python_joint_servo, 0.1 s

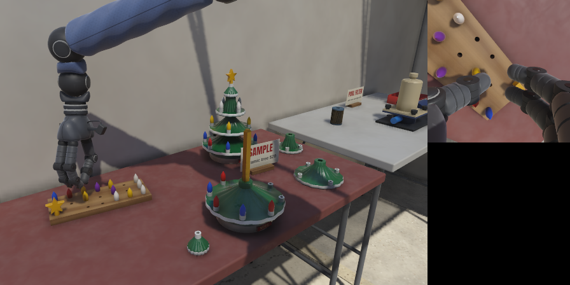R joints 81 35 -107 52 -66 19 17, 931 -413 843, -5 21 -98, -3 98 21, 19, tips 0 -22 177, 15 20 178, -15 19 178. Torso joints 838. Base. Camera 337 239 1268, 28 -89 -37, -95 -30 0
arm.servo_j([1.410, 0.615, -1.866, 0.907, -1.151, 0.338, 0.304])
arm.gripper.move(0.019)
arm.move_thumb(0.000, -0.022, 0.177)
arm.move_index(0.015, 0.020, 0.178)
arm.move_middle(-0.015, 0.019, 0.178)
torso.move(0.838)
base.move(0.000, 0.000, 0.000)

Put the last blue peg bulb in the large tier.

arm.servo_j([1.398, 0.503, -1.916, 0.692, -1.116, 0.422, 0.340])
arm.move_middle(-0.015, 0.020, 0.178)
